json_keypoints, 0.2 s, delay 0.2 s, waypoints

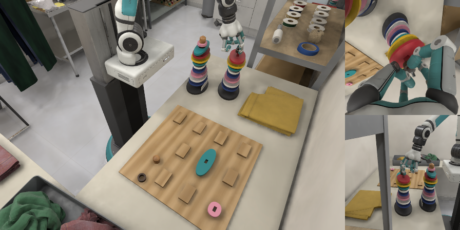R 452 312 272, 29 13 -95, 94 17 31, 52, tips 0 28 100, 26 -8 108, 24 22 147, -18 37 149, -26 -8 108. Base. Camera 719 -626 842, -37 54 -76, 83 56 0
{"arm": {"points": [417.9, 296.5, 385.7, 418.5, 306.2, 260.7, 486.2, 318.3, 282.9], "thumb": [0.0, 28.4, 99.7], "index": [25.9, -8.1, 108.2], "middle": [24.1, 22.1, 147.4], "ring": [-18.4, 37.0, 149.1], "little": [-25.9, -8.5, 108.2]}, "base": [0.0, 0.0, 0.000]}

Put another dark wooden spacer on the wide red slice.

{"arm": {"points": [417.7, 296.4, 363.6, 425.5, 307.5, 241.0, 479.2, 317.1, 258.6], "thumb": [0.0, 27.6, 100.2], "index": [25.4, -8.0, 109.0], "middle": [16.9, 22.9, 146.2], "ring": [-11.7, 34.3, 147.4], "little": [-25.2, -8.0, 108.7]}, "base": [-0.3, -0.1, 0.000]}
